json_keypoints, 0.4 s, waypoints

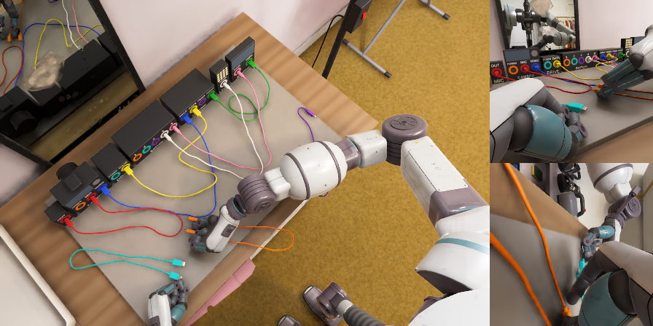R 570 99 28, 63 44 -64, -55 84 3, 8, tips 21 37 153, 24 78 155, 8 54 93. L 484 238 -6, 15 -55 -82, -94 18 -29, 0, tips 46 -81 125, 29 -56 79, 8 -50 80. Base. Camera 374 84 1095, 22 -22 -95, -70 -71 0
{"right": {"points": [493.6, 46.6, 104.8, 577.3, 87.3, 27.8, 561.8, 111.0, 28.8], "thumb": [21.1, 37.4, 152.9], "index": [23.5, 78.2, 154.7], "middle": [8.4, 54.1, 92.6]}, "left": {"points": [466.9, 305.0, 91.9, 474.9, 240.3, -9.3, 493.7, 236.7, -3.5], "thumb": [46.3, -80.6, 125.3], "index": [28.6, -55.5, 78.8], "middle": [7.6, -49.9, 79.7]}, "base": [0.0, 0.0, 0.000]}

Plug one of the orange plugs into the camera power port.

{"right": {"points": [496.0, 47.7, 103.3, 577.1, 91.5, 25.9, 566.2, 108.3, 26.5], "thumb": [21.1, 43.2, 153.0], "index": [24.4, 71.1, 155.2], "middle": [8.2, 54.3, 92.0]}, "left": {"points": [468.3, 306.5, 80.2, 475.6, 240.2, -20.1, 494.4, 236.7, -14.4], "thumb": [43.3, -80.6, 126.3], "index": [27.7, -55.5, 78.8], "middle": [7.5, -49.5, 81.7]}}
